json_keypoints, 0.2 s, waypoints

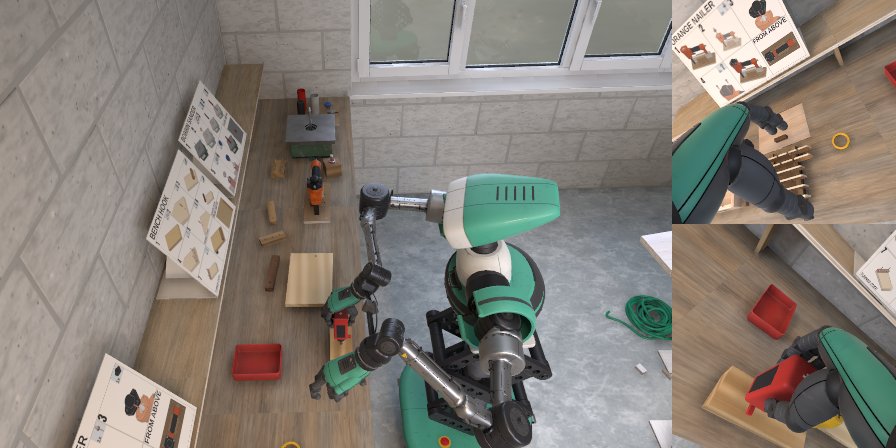R 463 84 966, 0 1 -100, 100 1 0, 36, tips 16 22 124, 21 73 125, 4 72 125, -13 70 122, -28 68 109. L 466 405 1165, 1 -4 -100, -98 -21 0, 91, tips 15 7 124, 24 -97 125, 6 -101 125, -10 -40 66, -21 -39 60. Base. Camera 451 1020 2256, 1 -73 -69, -100 1 -3
{"right": {"points": [463.7, 83.1, 1086.2, 435.5, 83.6, 966.3, 491.0, 84.3, 966.1], "thumb": [16.4, 21.9, 124.2], "index": [21.0, 72.5, 125.4], "middle": [3.8, 72.4, 125.0], "ring": [-12.8, 69.7, 121.7], "little": [-28.0, 68.3, 109.1]}, "left": {"points": [464.8, 410.2, 1285.0, 412.0, 393.9, 1165.0, 520.1, 417.0, 1165.2], "thumb": [15.4, 6.9, 124.2], "index": [24.0, -96.5, 125.5], "middle": [6.1, -100.7, 125.3], "ring": [-9.8, -40.4, 66.4], "little": [-21.3, -38.6, 60.4]}, "base": [0.0, 0.0, 0.000]}

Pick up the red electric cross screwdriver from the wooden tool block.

{"right": {"points": [463.6, 84.0, 1118.5, 443.2, 83.7, 998.5, 484.6, 84.6, 998.6], "thumb": [17.0, 61.5, 108.1], "index": [20.0, 48.4, 118.4], "middle": [4.0, 59.6, 121.1], "ring": [-12.6, 63.4, 120.1], "little": [-27.9, 68.2, 109.1]}, "left": {"points": [466.9, 393.4, 1277.5, 427.3, 353.6, 1161.9, 519.0, 363.3, 1163.9], "thumb": [15.4, -8.0, 125.0], "index": [23.3, -88.2, 126.0], "middle": [6.1, -90.2, 125.3], "ring": [-9.8, -40.5, 66.0], "little": [-21.0, -38.6, 59.9]}, "base": [0.0, 0.5, 0.000]}
